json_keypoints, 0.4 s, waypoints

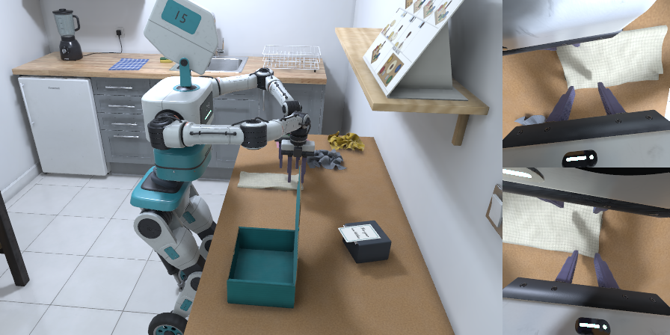R 502 10 852, 0 -1 -100, 100 3 0, 40. L 468 119 860, 0 0 -100, -100 -3 0, 58. Base. Camera 515 -1454 1673, -12 88 -47, 99 14 0
{"right": {"points": [502.1, 10.7, 972.2, 471.8, 9.1, 852.3, 531.7, 11.0, 852.1]}, "left": {"points": [467.2, 118.3, 979.8, 428.8, 117.5, 859.7, 506.5, 120.0, 860.0]}, "base": [0.0, 0.0, 0.000]}

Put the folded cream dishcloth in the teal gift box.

{"right": {"points": [464.7, 11.3, 979.1, 431.8, 9.6, 859.2, 496.8, 11.7, 858.9]}, "left": {"points": [412.2, 121.4, 979.6, 373.8, 120.6, 859.4, 451.5, 123.1, 859.8]}}
